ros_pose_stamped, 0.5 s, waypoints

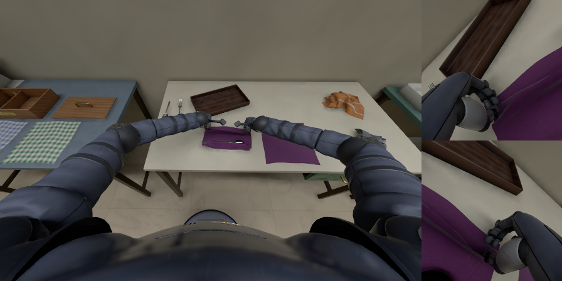R 613 -213 854, 0 0 -100, 100 -4 0, 9, tips 16 38 123, 23 61 124, 6 61 124, -10 40 65, -22 39 58. L 638 17 853, 0 0 -100, -99 13 0, 0, tips 16 -43 121, 23 -58 123, 6 -57 123, -10 -42 58, -22 -41 52. Base. Head 0 57. Camera 119 0 1523, 54 0 -84, 0 -100 0
right_pose: {position: {x: 0.6127, y: -0.2126, z: 0.8537}, orientation: {x: 0.722, y: 0.692, z: 0.000, w: 0.001}}
right_gripper: {position: 0.0085}
right_thumb: {thumb_x: 0.0155, thumb_y: 0.0376, thumb_z: 0.1225}
right_index: {index_x: 0.0231, index_y: 0.0614, index_z: 0.1241}
right_middle: {middle_x: 0.0064, middle_y: 0.0608, middle_z: 0.1242}
right_ring: {ring_x: -0.0095, ring_y: 0.0403, ring_z: 0.0649}
right_little: {little_x: -0.0215, little_y: 0.0394, little_z: 0.0584}
left_pose: {position: {x: 0.6383, y: 0.0172, z: 0.8531}, orientation: {x: 0.659, y: -0.752, z: 0.001, w: 0.000}}
left_gripper: {position: 0.0000}
left_thumb: {thumb_x: 0.0164, thumb_y: -0.0434, thumb_z: 0.1208}
left_index: {index_x: 0.0229, index_y: -0.0579, index_z: 0.1234}
left_middle: {middle_x: 0.0056, middle_y: -0.0573, middle_z: 0.1227}
left_ring: {ring_x: -0.0097, ring_y: -0.0416, ring_z: 0.0582}
left_little: {little_x: -0.0216, little_y: -0.0412, little_z: 0.0524}
base: {forward: 0.0000, left: 0.0000, turn_left: 0.000}
head: {pan: 0.000, tilt: 1.001}

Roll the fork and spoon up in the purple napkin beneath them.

right_pose: {position: {x: 0.6060, y: -0.2117, z: 0.8519}, orientation: {x: 0.722, y: 0.692, z: -0.001, w: -0.001}}
right_gripper: {position: 0.0004}
right_thumb: {thumb_x: 0.0176, thumb_y: 0.0609, thumb_z: 0.1135}
right_index: {index_x: 0.0218, index_y: 0.0492, index_z: 0.1202}
right_middle: {middle_x: 0.0051, middle_y: 0.0485, middle_z: 0.1192}
right_ring: {ring_x: -0.0095, ring_y: 0.0405, ring_z: 0.0592}
right_little: {little_x: -0.0207, little_y: 0.0404, little_z: 0.0539}
left_pose: {position: {x: 0.6325, y: 0.0179, z: 0.8519}, orientation: {x: 0.659, y: -0.752, z: 0.000, w: 0.000}}
left_thumb: {thumb_x: 0.0182, thumb_y: -0.0603, thumb_z: 0.1137}
left_index: {index_x: 0.0216, index_y: -0.0465, index_z: 0.1205}
left_middle: {middle_x: 0.0058, middle_y: -0.0476, middle_z: 0.1193}
left_ring: {ring_x: -0.0107, ring_y: -0.0428, ring_z: 0.0561}
left_little: {little_x: -0.0218, little_y: -0.0417, little_z: 0.0510}
base: {forward: -0.0001, left: 0.0000, turn_left: 0.000}
